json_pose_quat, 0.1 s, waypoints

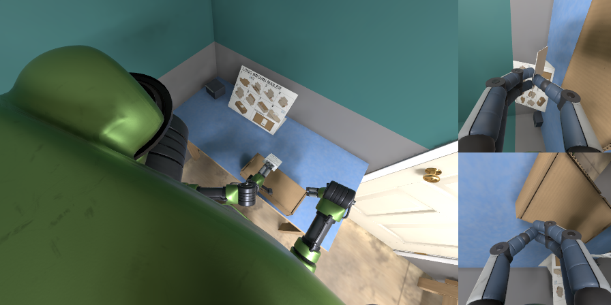R 447 -171 1027, 10 30 -95, -55 81 20, 0, tips 0 -3 145, 12 6 146, -12 6 146. L 413 60 1057, 98 0 -20, -20 1 -98, 0, tips 0 5 145, 12 -8 146, -12 -8 146. Base. Camera 78 40 1778, 33 28 -90, 64 -77 0
{"right": {"position": [0.447, -0.171, 1.027], "rotation": [0.090, -0.280, 0.946, 0.133], "gripper": 0.000, "thumb": [0.000, -0.003, 0.145], "index": [0.012, 0.006, 0.146], "middle": [-0.012, 0.006, 0.146]}, "left": {"position": [0.413, 0.060, 1.057], "rotation": [0.450, -0.545, 0.549, -0.447], "gripper": 0.000, "thumb": [0.000, 0.005, 0.145], "index": [0.012, -0.008, 0.146], "middle": [-0.012, -0.008, 0.146]}, "base": [0.000, 0.000, 0.000]}

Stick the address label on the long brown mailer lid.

{"right": {"position": [0.439, -0.163, 1.023], "rotation": [0.073, -0.237, 0.945, 0.211], "thumb": [0.000, -0.003, 0.144], "index": [0.012, 0.004, 0.146], "middle": [-0.012, 0.005, 0.146]}, "left": {"position": [0.398, 0.016, 1.047], "rotation": [0.450, -0.538, 0.548, -0.456], "thumb": [0.000, -0.004, 0.141], "index": [0.012, 0.002, 0.141], "middle": [-0.012, 0.002, 0.142]}, "base": [0.000, 0.001, 0.000]}
